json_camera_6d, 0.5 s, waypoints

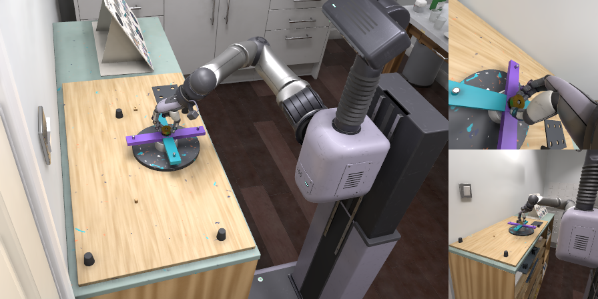R -166 -60 1249, -8 74 67, -97 -21 12, 22, tips 12 22 104, 20 57 105, 5 56 104, -8 36 47. Base. Camera 898, 9 -73 -67
{"arm": {"position": [-0.166, -0.060, 1.249], "rotation": [-0.224, 0.639, -0.736, -0.971, -0.208, 0.116], "gripper": 0.022, "thumb": [0.012, 0.022, 0.104], "index": [0.020, 0.057, 0.105], "middle": [0.005, 0.056, 0.104], "ring": [-0.008, 0.036, 0.047]}, "base": [0.000, 0.000, 0.000]}

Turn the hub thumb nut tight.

{"arm": {"position": [-0.167, -0.061, 1.248], "rotation": [-0.993, -0.011, -0.118, -0.079, -0.677, 0.731], "gripper": 0.008, "thumb": [0.016, 0.032, 0.101], "index": [0.019, 0.050, 0.103], "middle": [0.005, 0.053, 0.104], "ring": [-0.008, 0.036, 0.047]}, "base": [0.000, 0.000, 0.000]}
